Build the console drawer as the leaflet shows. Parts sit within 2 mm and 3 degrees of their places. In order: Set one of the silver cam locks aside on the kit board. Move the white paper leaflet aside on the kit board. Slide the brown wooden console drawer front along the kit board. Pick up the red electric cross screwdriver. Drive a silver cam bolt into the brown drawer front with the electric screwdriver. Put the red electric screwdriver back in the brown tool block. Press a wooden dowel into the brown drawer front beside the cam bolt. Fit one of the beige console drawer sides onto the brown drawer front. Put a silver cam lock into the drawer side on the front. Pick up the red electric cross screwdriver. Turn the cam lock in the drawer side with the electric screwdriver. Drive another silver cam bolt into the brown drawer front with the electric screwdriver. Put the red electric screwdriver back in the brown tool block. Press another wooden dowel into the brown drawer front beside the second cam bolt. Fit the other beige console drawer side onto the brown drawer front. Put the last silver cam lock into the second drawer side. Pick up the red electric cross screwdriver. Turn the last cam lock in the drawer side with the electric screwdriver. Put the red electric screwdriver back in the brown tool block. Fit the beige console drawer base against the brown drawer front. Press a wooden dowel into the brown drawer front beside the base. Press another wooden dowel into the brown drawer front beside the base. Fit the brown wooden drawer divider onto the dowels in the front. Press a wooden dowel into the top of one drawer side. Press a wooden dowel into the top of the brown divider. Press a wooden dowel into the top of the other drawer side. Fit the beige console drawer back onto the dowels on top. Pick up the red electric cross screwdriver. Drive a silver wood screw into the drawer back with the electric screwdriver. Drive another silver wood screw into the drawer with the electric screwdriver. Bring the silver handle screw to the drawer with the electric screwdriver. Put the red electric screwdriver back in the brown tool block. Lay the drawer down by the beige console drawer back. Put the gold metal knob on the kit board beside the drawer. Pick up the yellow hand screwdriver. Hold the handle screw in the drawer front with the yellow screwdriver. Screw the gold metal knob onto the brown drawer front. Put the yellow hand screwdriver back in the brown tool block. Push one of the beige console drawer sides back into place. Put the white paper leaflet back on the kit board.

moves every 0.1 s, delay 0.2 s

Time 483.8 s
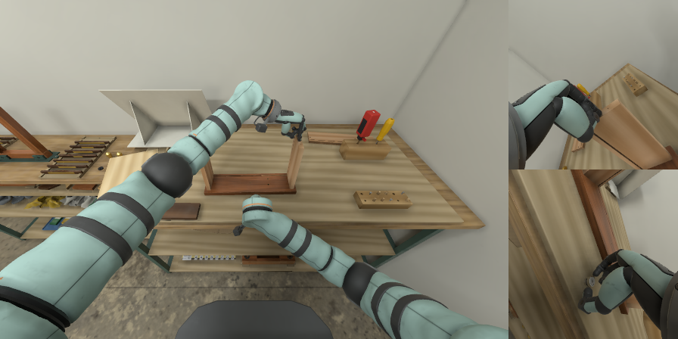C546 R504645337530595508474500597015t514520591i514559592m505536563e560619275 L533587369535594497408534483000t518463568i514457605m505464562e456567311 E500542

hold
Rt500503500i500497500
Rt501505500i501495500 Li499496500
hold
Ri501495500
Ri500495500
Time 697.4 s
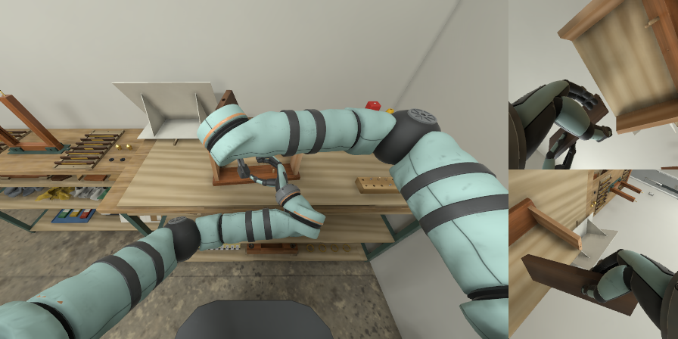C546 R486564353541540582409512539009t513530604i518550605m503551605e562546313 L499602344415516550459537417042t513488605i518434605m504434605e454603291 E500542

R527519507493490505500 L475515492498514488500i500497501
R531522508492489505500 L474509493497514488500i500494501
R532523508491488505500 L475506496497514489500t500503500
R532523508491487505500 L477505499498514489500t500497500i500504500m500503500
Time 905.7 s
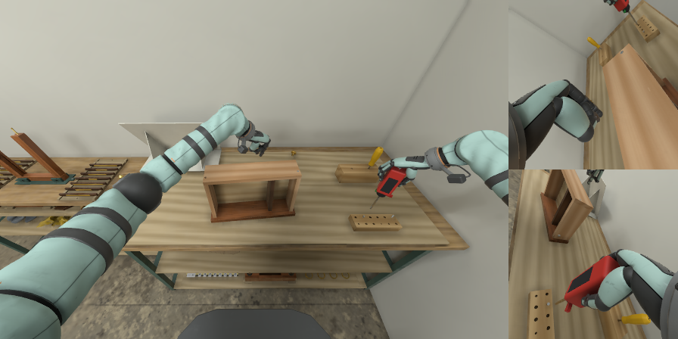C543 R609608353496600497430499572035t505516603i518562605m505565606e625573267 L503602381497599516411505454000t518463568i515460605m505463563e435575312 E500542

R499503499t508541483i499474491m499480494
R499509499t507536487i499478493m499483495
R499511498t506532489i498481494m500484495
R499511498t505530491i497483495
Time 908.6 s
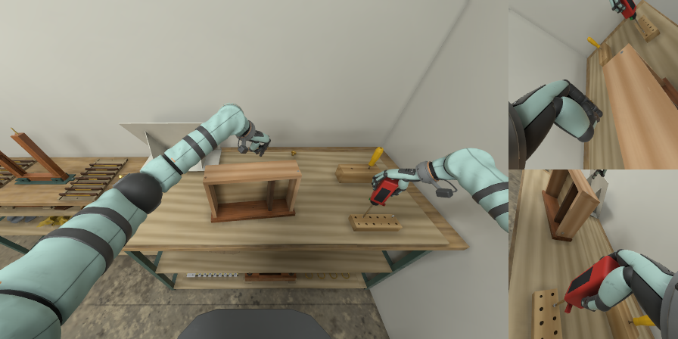C543 R608619351493600498430496572036t504515603i518562605m504565606e624579265 L503602381497599516411505454000t518463568i515460605m505463563e435575312 E500542

hold
R499499498
hold
R499499499
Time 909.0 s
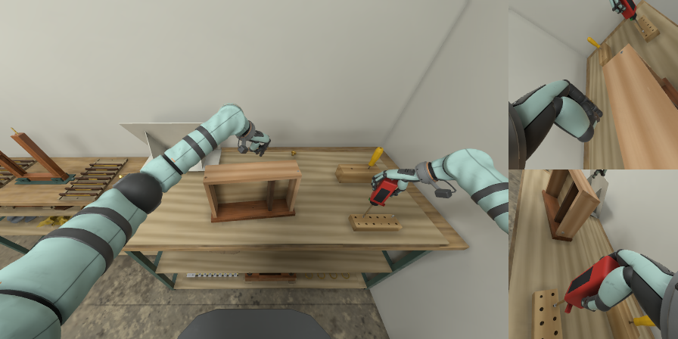C543 R608619352493600499430496572036t504515603i518562605m504565606e624580265 L503602381497599516411505454000t518463568i515460605m505463563e435575312 E500542

hold
hold
hold
hold
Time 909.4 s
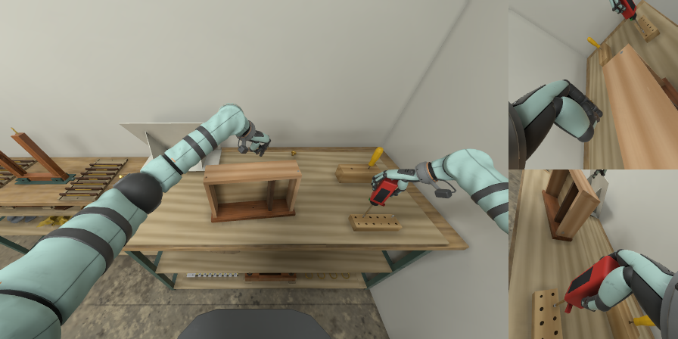C543 R608619352493600499430496572036t504515603i518562605m504565606e624580265 L503602382497599516411505454000t518463568i515460605m505463563e435575313 E500542

R499500499
hold
R499499498
R499498499t501523495m501488497
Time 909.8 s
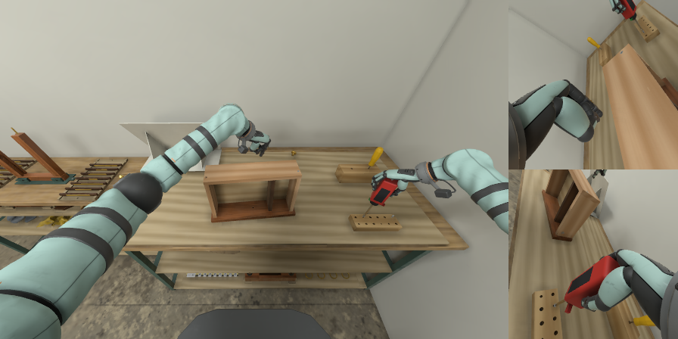C543 R608619352493600499430496572036t504515603i518562605m504565606e624580265 L503602382497599516411505454000t518463568i515460605m505463563e436575313 E500542

R499497499
R499496499
hold
R499495499
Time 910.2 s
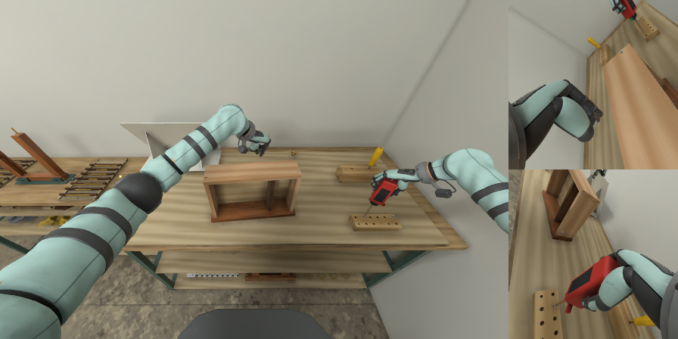C543 R608619352493600498430496572036t503515603i518562605m505565606e623580265 L503602381497599516411505454000t518463568i515460605m505463563e435575312 E500542

R499494498
R498494498
R498494499
R499494499
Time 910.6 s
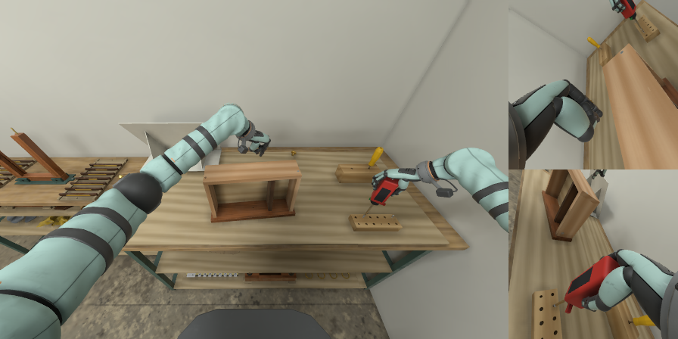C543 R608618351493600498430496572036t503515603i518562605m505565606e624579265 L503602381497599516411505454000t518463568i515460605m505463563e435575312 E500542

R499493499
R499492498
R499491498t503522495i499488497
R499490498
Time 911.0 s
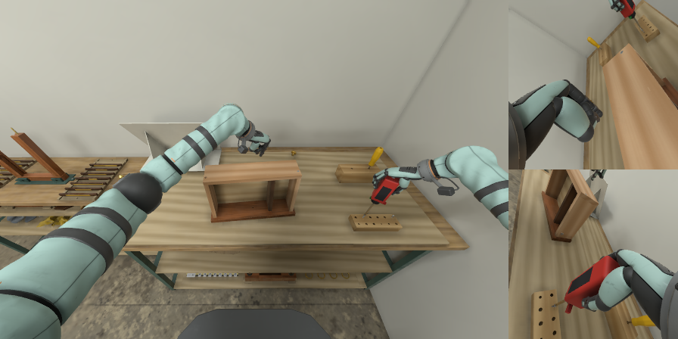C543 R608617352493600498430496572036t503515603i518562605m505565606e624579265 L503602381497599516411505454000t518463568i515460605m505463563e435575312 E500542

R498487499
R498484499
R499482499
R499482499
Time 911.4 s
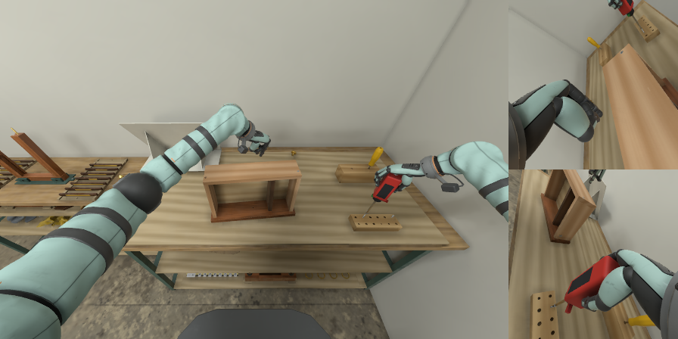C543 R608612352493600498430496572036t503515603i518562605m505565606e625576265 L503602381497599516411505454000t518463568i515460605m505463563e435575312 E500542

R498483498
R499484498
R499488498
hold
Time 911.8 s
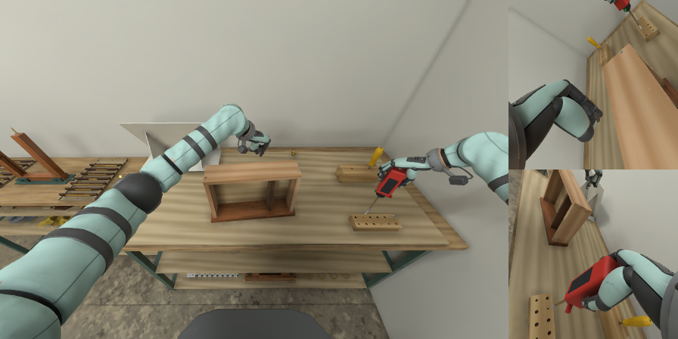C543 R608606351493600498430496572036t503515603i518562605m505565606e625573265 L503602381497599516411505454000t518463568i515460605m505463563e435575312 E500542

hold
hold
R493483498 L486491496501498499500
R486470496500499500500 L472483494502497498500
R473470492 L460478492502497497500
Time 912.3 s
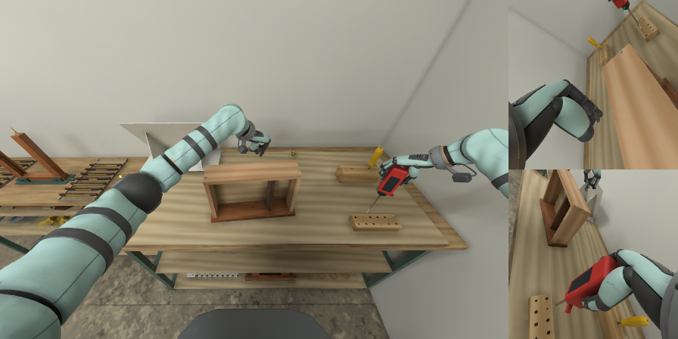C543 R608605351493600498430496572036t503515603i518562605m505565606e626571265 L503602381497599516411505454000t518463568i515460605m505463563e432576312 E500542

R461475489 L453475490502496496500
R456477487500499501500 L449478489502495496500
R457479487 L448483490502495497500
R458480489 L448494490502496497500
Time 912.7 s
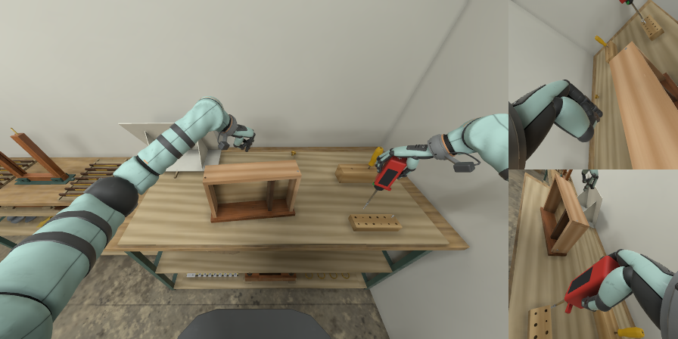C543 R595593348493600498430496571036t503515603i518562605m505565606e627566264 L485592378501598520415511449000t518463567i515460605m505463563e415577308 E500542

R458480489500499500500 L448506490502496496500
R457479489 L450518491502495497500
R457479488500499501500 L453527492502495497500
R456479488500499501500t504523495 L457533492502496497500e480526470
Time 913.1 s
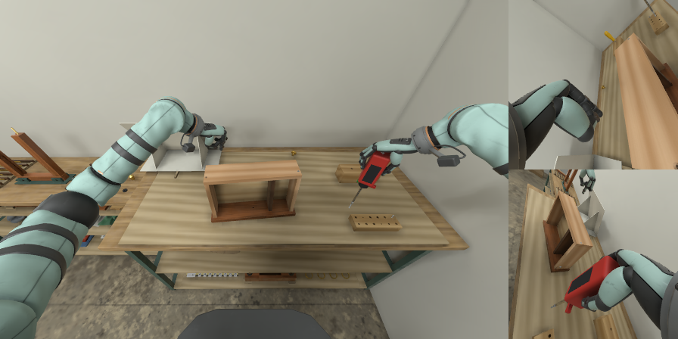C543 R577585344493600498429496570036t503515603i518562605m505565606e627561267 L463592374505597524419518444000t518463567i515460605m505463563e398582298 E500542

R456479488 L461536492502497497500
R457479489500499500500 L464536492502497498500
R458479489500498501500 L467533493502497498500
R458480490e485496527 L475525494501497499500
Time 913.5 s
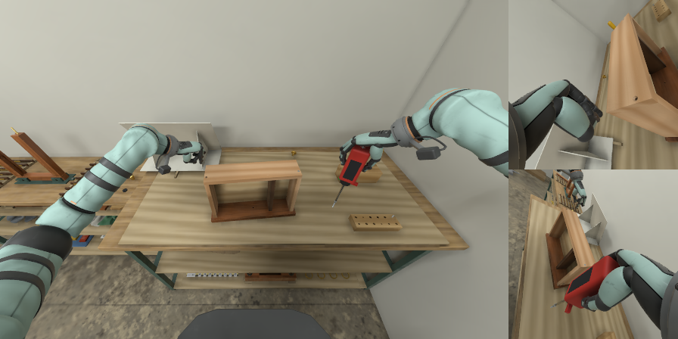C543 R558577339493600498428496569036t504515604i518562605m505565606e624557274 L446607372508596527423523440000t518463567i515460605m505463563e390592284 E500542

R457481492e480495531 L483516496501498499500
R456482496500499500500e477493533 L491508498
R454482498e472492535
R452484502500499501500e468492535
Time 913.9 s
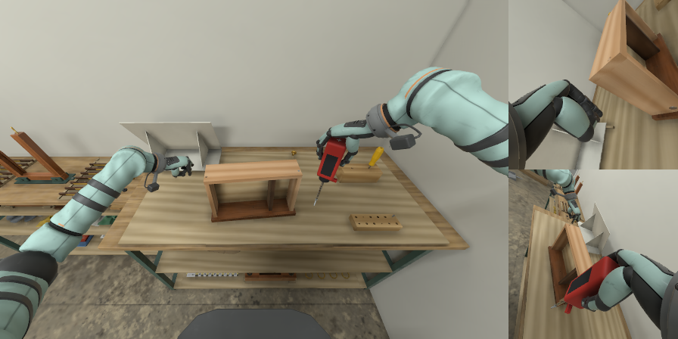C543 R542570336492600498427496568036t503515603i518562605m505564606e619555284 L436617370509595529426526438000t518463568i515460605m505463563e388596278 E500542

R450484505
R450485509501499501500
R450487512
R450488514500499501500
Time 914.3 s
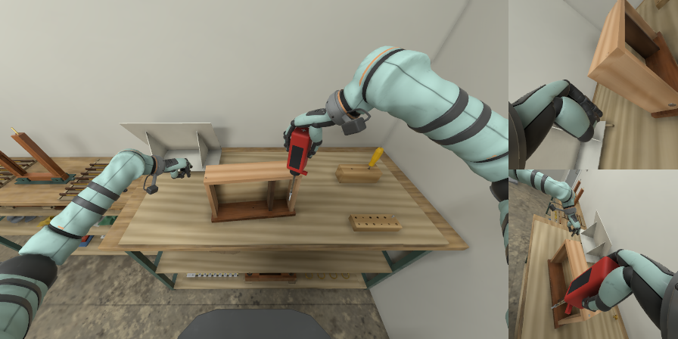C543 R518563338492600497426496567036t503515603i518562605m506564606e600550302 L436618370509595529426526438000t518463568i515460605m505463563e388596277 E500542

R450489516
R451490516501499501500e451496519
R451489516t506523495m499488496e450496515
R451489516501499501500
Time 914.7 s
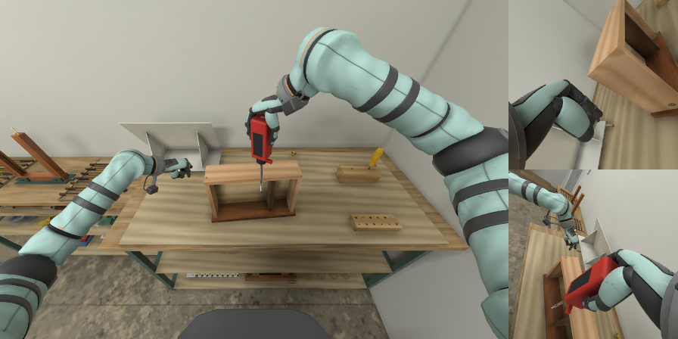C543 R499560344492600496425497566036t503515603i518562605m506564606e585546311 L436618370509595529426526438000t518463568i515460605m505463563e388596277 E500542

R451489516 L501498498
R452489516501499501500
R453489516501499501500
R458493514501499501500
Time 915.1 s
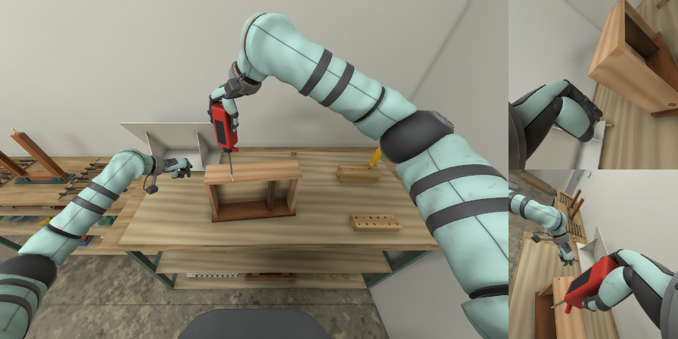C543 R476556351492600496424497565036t503515603i518562605m505564606e562542315 L436618370509595529426526438000t518463568i515460605m505463563e388596277 E500542

R467498512
R482507507
R496513502
R503510500
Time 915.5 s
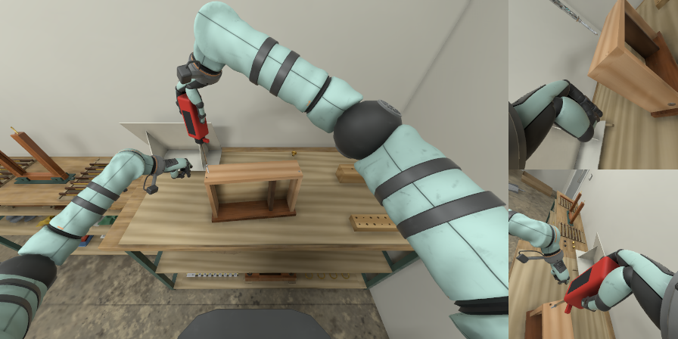C543 R456554358493600496423497564036t504515603i518562605m505564606e539539313 L436618370509595529426526438000t518463568i515460605m505463563e389596277 E500542

hold
hold
hold
hold
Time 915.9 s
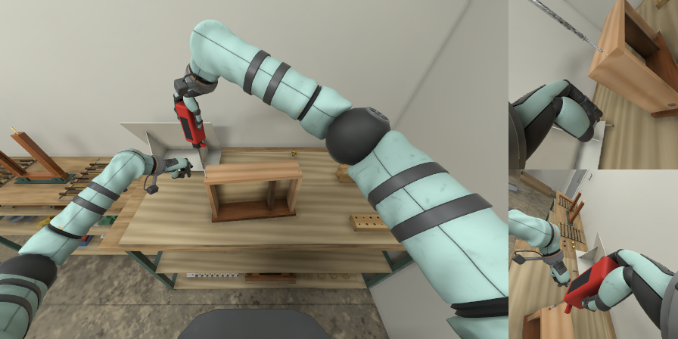C543 R456558358492600497423496564036t504515603i518562605m505564606e539541313 L436618370509595529426526438000t518463568i515460605m505463563e388596277 E500542

hold
R503497498 L502498499
R505497498 L504498499
hold
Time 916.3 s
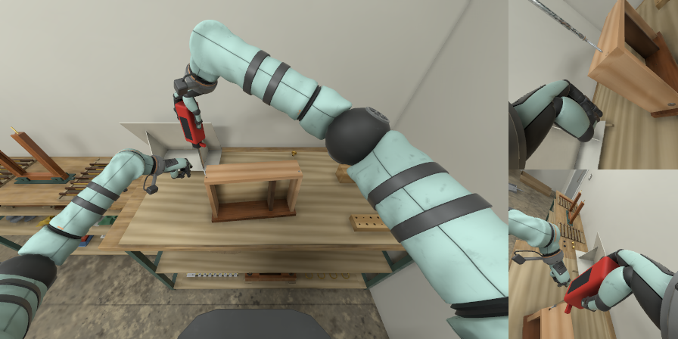C543 R455558358492600497423496564036t504515603i518562605m505564606e540541314 L436618370509595529426526438000t518463568i515460605m505463563e389596277 E500542

hold
hold
hold
R501499498
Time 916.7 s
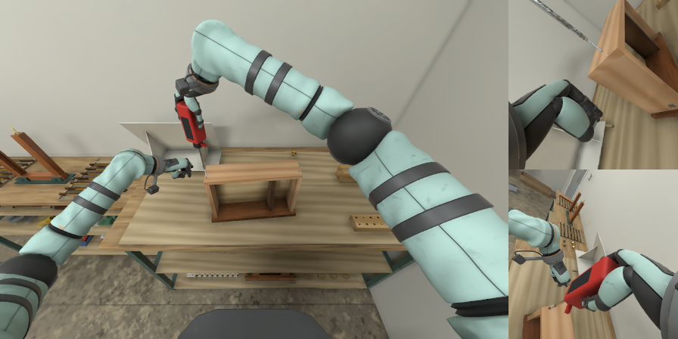C543 R456558358492600497423496564036t504515603i518562605m505564606e540541314 L437618370509595529426526438000t518463568i515460605m505463563e389596277 E500542

R501500498
R501501498
R501501498
R502500498
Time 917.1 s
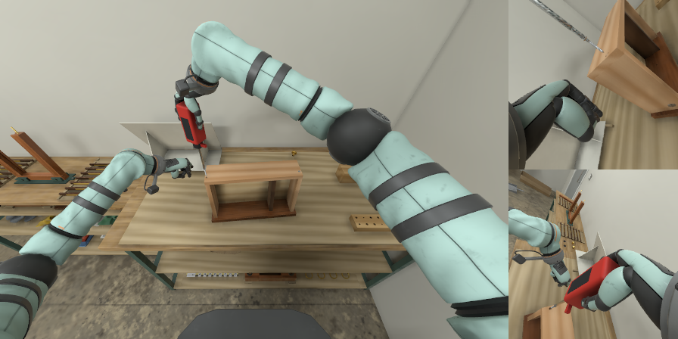C543 R456559358492600497423496564036t504515603i518562605m505564606e540541314 L437618370509595529426526438000t518463568i515460605m505463563e389596277 E500542

R502500498
R502500498
R501500498
R501500499
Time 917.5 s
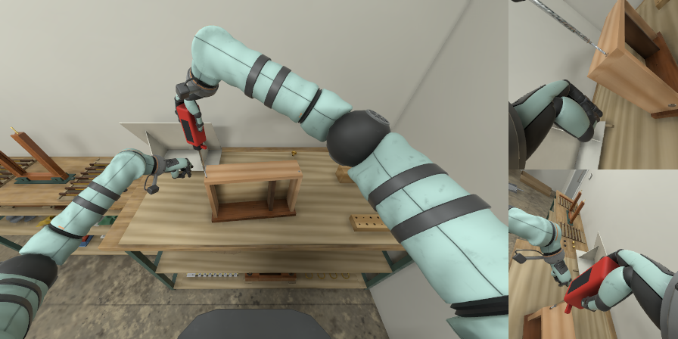C543 R456560358492600497423496564036t504515603i518562605m505564606e540542314 L437618370509595529426526438000t518463568i515460605m505463563e389596277 E500542

R502500499
R502500498
R502500498
R501500498
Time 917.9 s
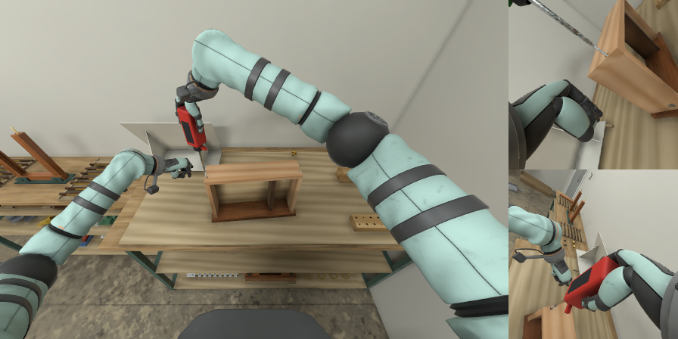C543 R456562358492600497423496564036t504515603i518562605m505564606e541543314 L437618370509595529426526438000t518463568i515460605m505463563e389596277 E500542

R501501498
R502501498
R502500498
R502499498
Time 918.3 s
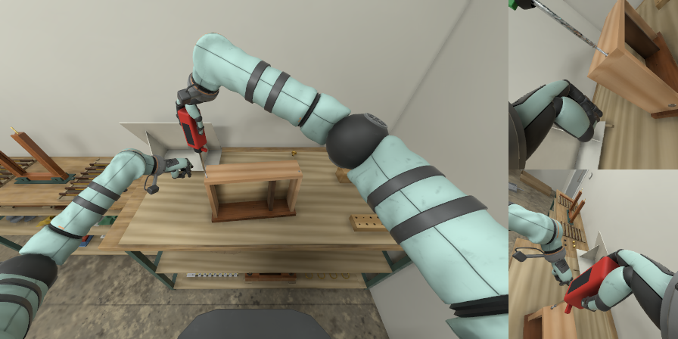C543 R456563358492600497423496564036t504515603i518562605m505564606e541544314 L437618370509595529426526438000t518463568i515460605m505463563e389596277 E500542

hold
R502498498
R501499498
hold
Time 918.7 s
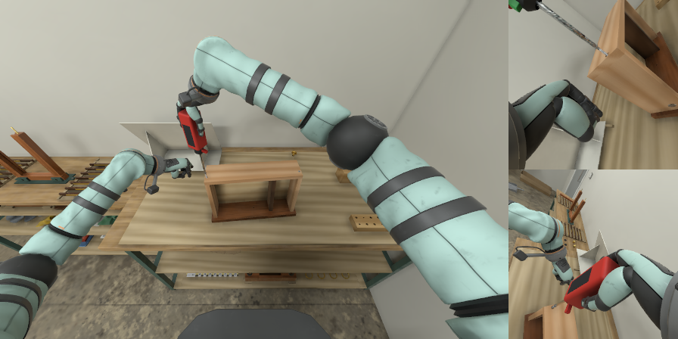C543 R456564358492600497423496564036t504515603i518562605m505564606e541544314 L437618370509595529426526438000t518463568i515460605m505463563e389596277 E500542

hold
R502498499
hold
R502498498
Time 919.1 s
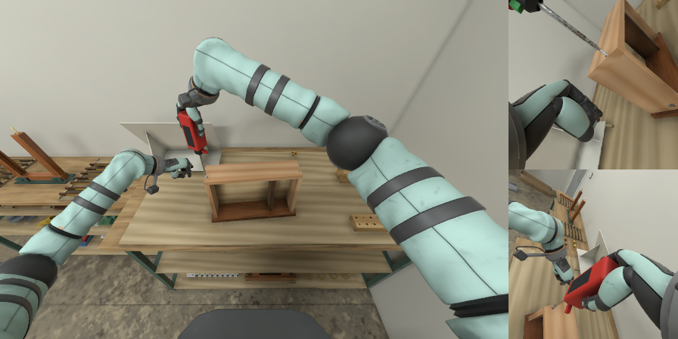C543 R456564358492600497423496564036t504515603i518562605m505564606e541545314 L437618370509595529426526438000t518463568i515460605m505463563e389596277 E500542

hold
R502498498
R501499498
hold
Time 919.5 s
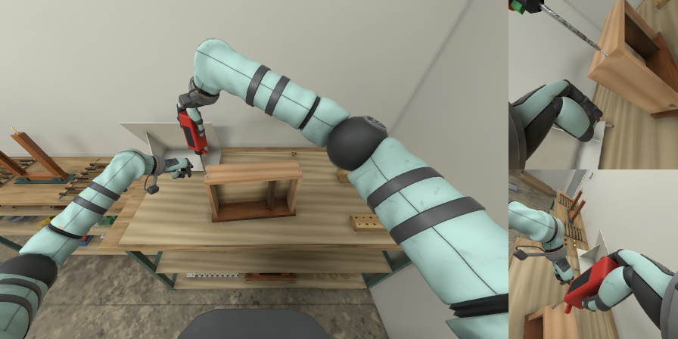C543 R456565358492600497423496564036t504515603i518562605m505564606e541545314 L437618370509595529426526438000t518463568i515460605m505463563e389596277 E500542

hold
R502497498
hold
hold
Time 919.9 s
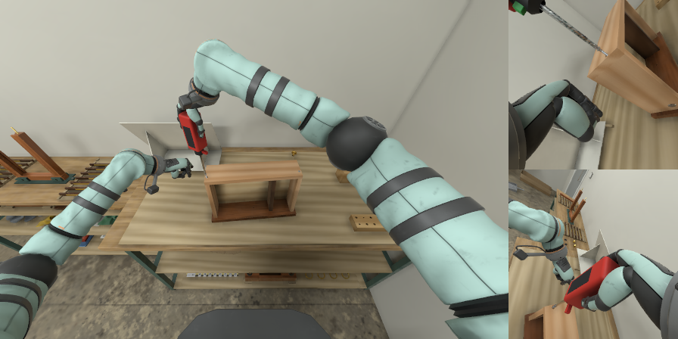C543 R456565358492600497423496564036t504515603i518562605m505564606e541545314 L437618370509595529426526438000t518463568i515460605m505463563e389596277 E500542

hold
R502499498
R501501498
R501502499
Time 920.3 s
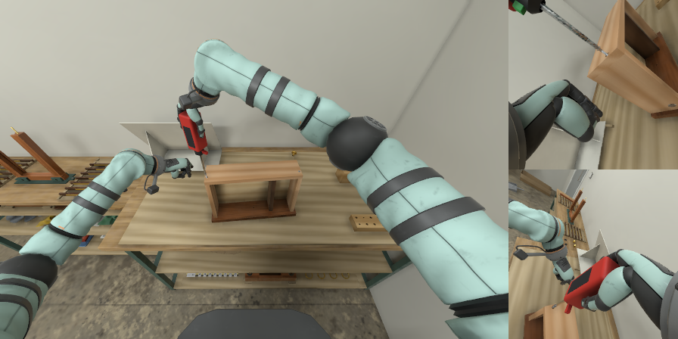C543 R456565358492600497423496564036t504515603i518562605m505564606e541545314 L437618370509595529426526438000t518463568i515460605m505463563e389596277 E500542

R502502499
R502503499
R501504500
Rt507523496i500489498m498488497
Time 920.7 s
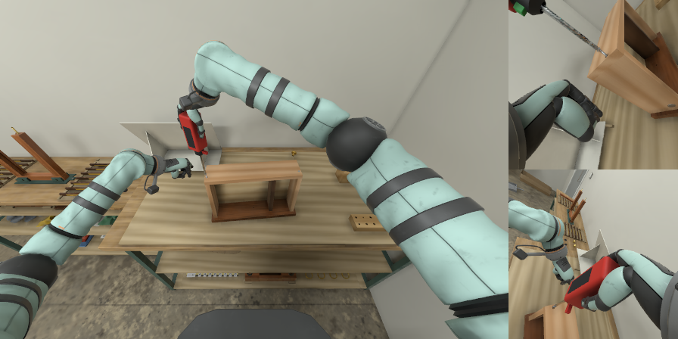C543 R456565358491600497423495564036t503515603i518562605m505564606e541545315 L437618370509595529426526438000t518463568i515460605m505463563e389596278 E500542

hold
hold
hold
Rt508528493i500486497m500486496
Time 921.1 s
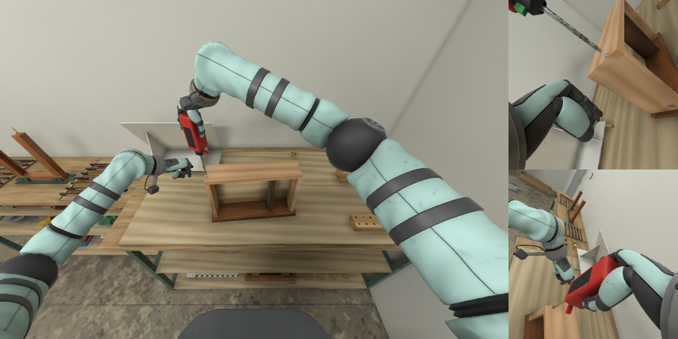C543 R456565358491600497423495564036t503515603i518562605m504564606e541546315 L436618370509595529426526438000t518463568i515460605m505463563e389596278 E500542

R501505499t510541484i499477493m500481494
R501506499t512548477i498472489m500478492
R502506500t513547477
R502507500i499472489
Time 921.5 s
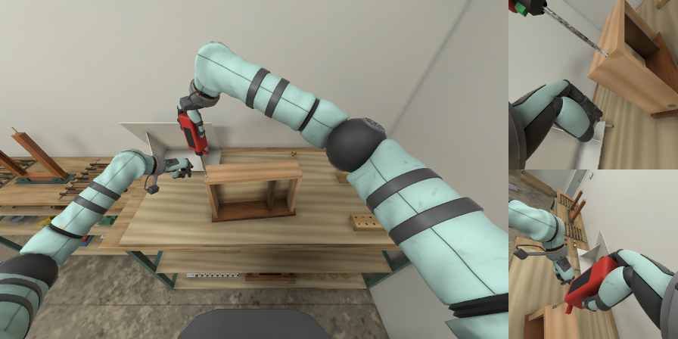C543 R456566358491600497423495564035t502515603i519561605m504564606e541546315 L437618370509595529426526438000t518463568i515460605m505463563e389596278 E500542

Ri501470488
R501507502
R501508502
Ri496474490
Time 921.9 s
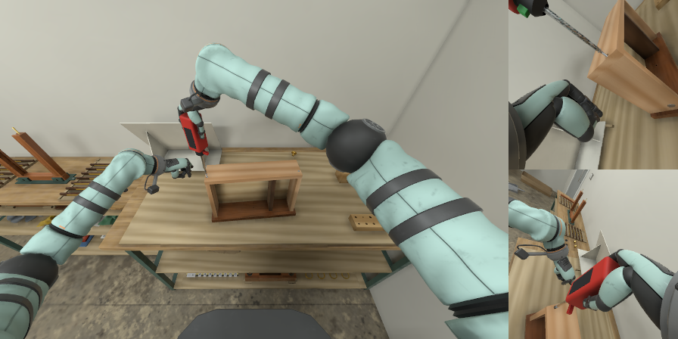C543 R456566358491600497423495563034t501516603i519561605m504564606e541546316 L436618371509595529426526438000t518463568i515460605m505463563e389597279 E500542

Rt517547477i495473488
R501507500
hold
R502508501t515547477i502470488
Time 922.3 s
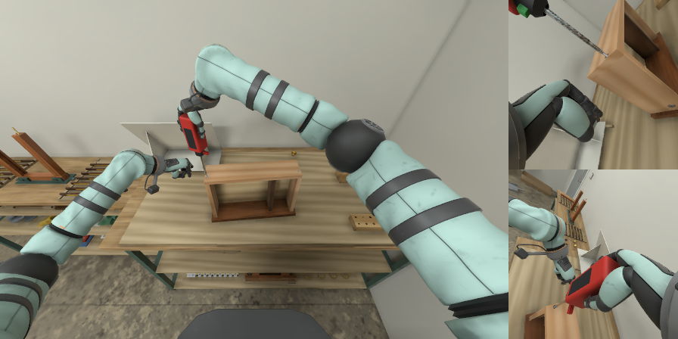C543 R455566358491600497423495563034t501516603i518560605m505564606e541546315 L436618370509595529426526438000t518463568i515460605m505463563e389597279 E500542

hold
hold
R501508501
hold
